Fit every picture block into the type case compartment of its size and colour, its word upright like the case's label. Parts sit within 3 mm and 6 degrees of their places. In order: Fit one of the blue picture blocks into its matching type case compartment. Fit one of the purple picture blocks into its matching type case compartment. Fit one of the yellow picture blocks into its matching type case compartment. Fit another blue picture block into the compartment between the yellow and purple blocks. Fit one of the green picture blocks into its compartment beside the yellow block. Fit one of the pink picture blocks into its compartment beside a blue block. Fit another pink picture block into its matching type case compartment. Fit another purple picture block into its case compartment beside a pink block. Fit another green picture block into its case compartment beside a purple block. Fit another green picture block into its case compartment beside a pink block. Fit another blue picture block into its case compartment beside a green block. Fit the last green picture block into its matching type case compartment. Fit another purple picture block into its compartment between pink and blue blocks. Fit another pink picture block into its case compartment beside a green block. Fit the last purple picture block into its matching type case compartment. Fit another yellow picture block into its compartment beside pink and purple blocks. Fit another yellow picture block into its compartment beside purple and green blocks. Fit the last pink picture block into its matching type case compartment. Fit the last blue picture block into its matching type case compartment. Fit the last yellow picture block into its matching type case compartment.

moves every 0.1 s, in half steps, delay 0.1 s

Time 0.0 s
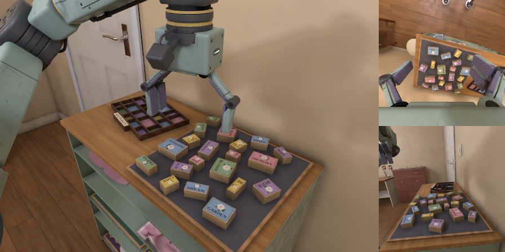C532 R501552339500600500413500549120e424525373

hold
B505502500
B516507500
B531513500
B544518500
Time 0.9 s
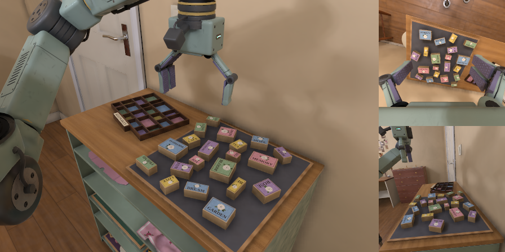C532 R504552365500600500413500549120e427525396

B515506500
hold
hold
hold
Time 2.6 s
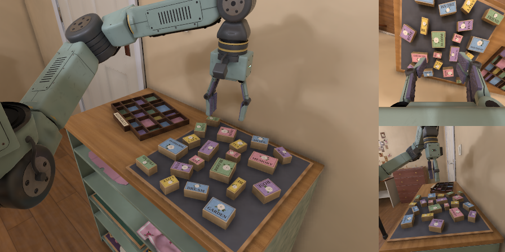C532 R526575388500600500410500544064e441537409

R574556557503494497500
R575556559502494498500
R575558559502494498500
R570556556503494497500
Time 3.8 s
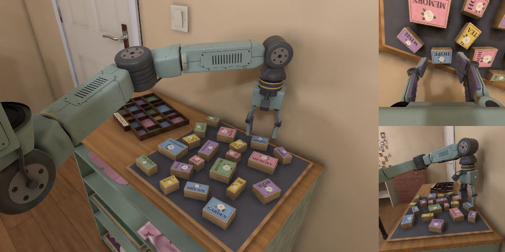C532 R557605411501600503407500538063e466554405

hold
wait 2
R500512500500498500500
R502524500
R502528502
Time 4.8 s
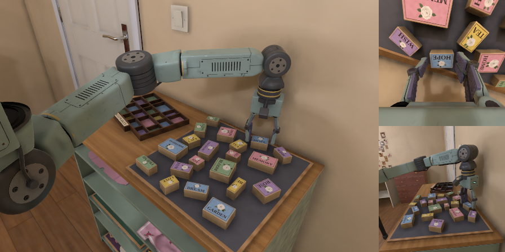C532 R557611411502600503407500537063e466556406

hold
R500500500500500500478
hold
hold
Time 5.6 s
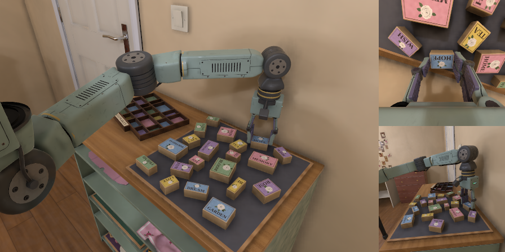C532 R557611411502600503407500537051e466557406

R500480500
R498462500
R492450502500502500500
R481448506500506500500
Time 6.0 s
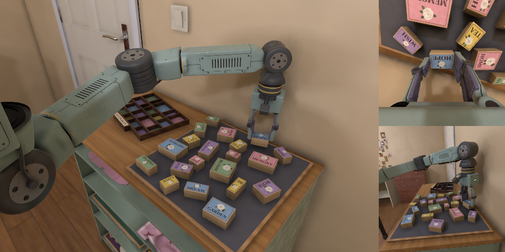C532 R557606411502600503407500537051e466555406

R456456516500512500500
R432468528500516502500
R415482534498518500500
R404494538498520500500
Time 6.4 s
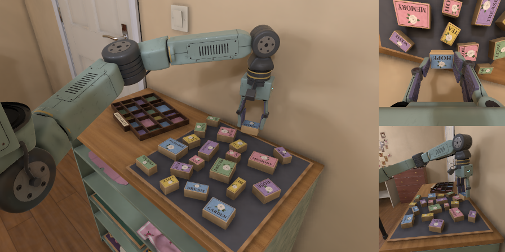C532 R547598415502600504411500545051e458550408

R400500539498520500500
R402502537498520502500
R402502537498520502500
R400502539500520502500
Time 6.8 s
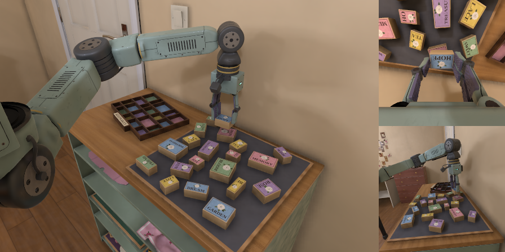C532 R526598423503600503418500558051e438550414

R400500539500518502500
R400500539498520502500
R402500539498520500500
R402502539500520500500
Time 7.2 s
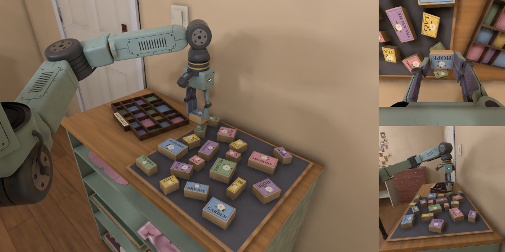C532 R505598431503600502427500569051e418552416

R402506537500518502500
R404512536498520502500
R417518533498520500500
R434520525500516500500
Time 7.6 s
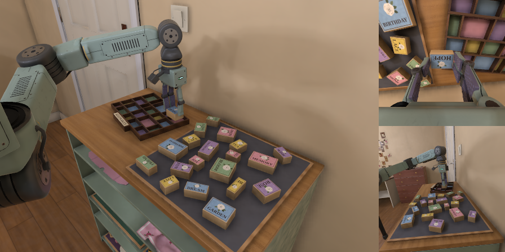C532 R485600439503600502438500578051e400555414

R456520516500512502500
R477516509
R491512504
R497508503
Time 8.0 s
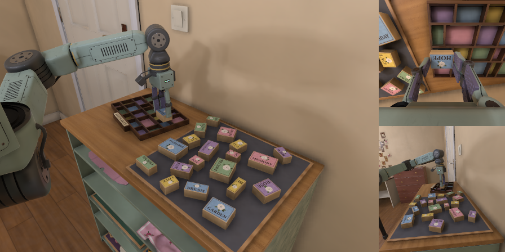C532 R477603442503600502444500583051e392558412

hold
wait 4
R502504500
R504508501
R504514501
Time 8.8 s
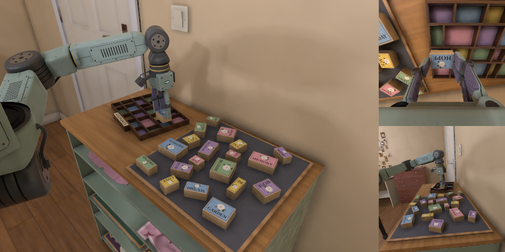C532 R477604443503600502443500582051e392559412

R502514502
R500516500
R500516500
R500518500
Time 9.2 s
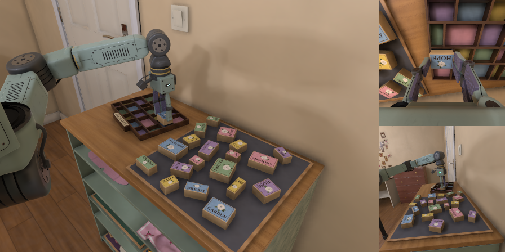C532 R478608443503600502443500582051e392560413

R500518500
R500516500
R500514500
hold
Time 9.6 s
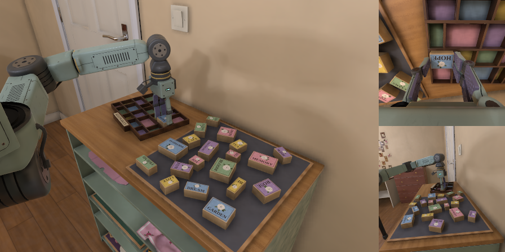C532 R478611443503600502443500582051e392562413

hold
hold
R500502500500500500510
R500502500500500500508
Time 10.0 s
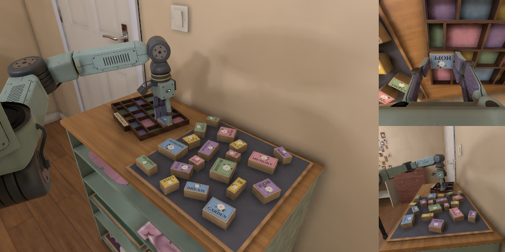C532 R478612443503600502443500582051e391562413

hold
hold
R500490500
R500472500
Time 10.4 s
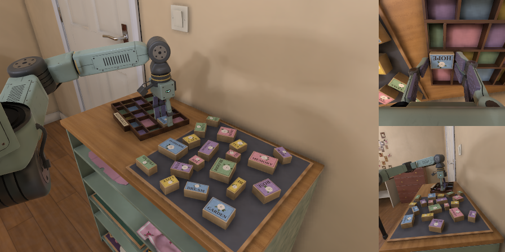C532 R478612443503600502443500582059e391562413

R503460497
R513456493500502500500
R531460485500504500500
R557468473500506502500
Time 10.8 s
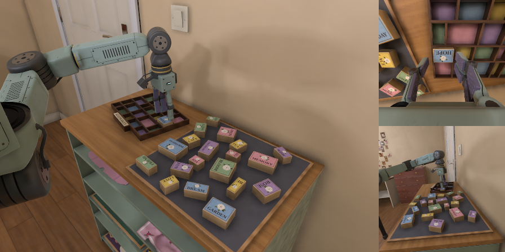C532 R480604442503600502444500583059e393559413

R579480460500508502500
R594492452500510500500
R600498451500508500500
R603500450500508500500
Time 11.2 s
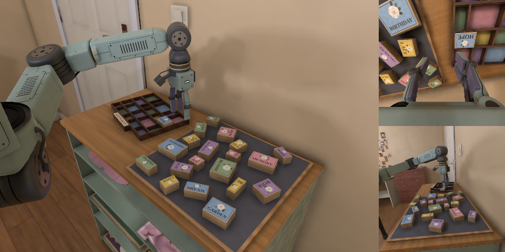C532 R496600433502600502449500586059e405555415

R603500448500508500500
R601500448498510500500
R599500449500510500500
R603500448500510500500
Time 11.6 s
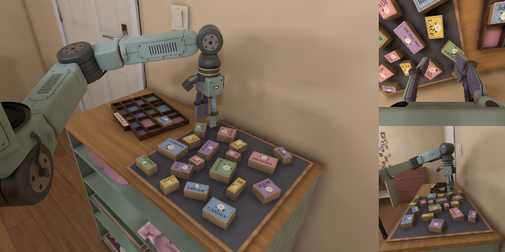C532 R517600423501600501455500589059e425554417

R603500448500508500500
R602500450500508500500
R601498448500508498500
R603498448500510498500
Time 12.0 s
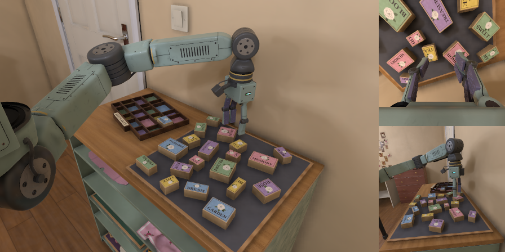C532 R538600412500600500460500592059e446553413

R603504448500510500500
R603510448500510500500
R590516455502508500500
R579518461502508498500
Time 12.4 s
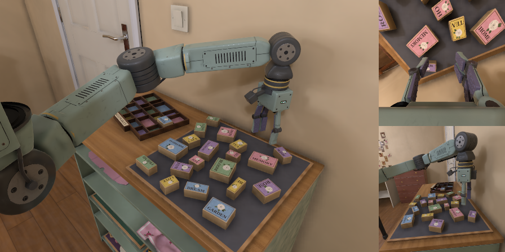C532 R559601401499600500467500594059e468554404

R557518473502506498500
R533516484500504498500
R515512495
R506508499
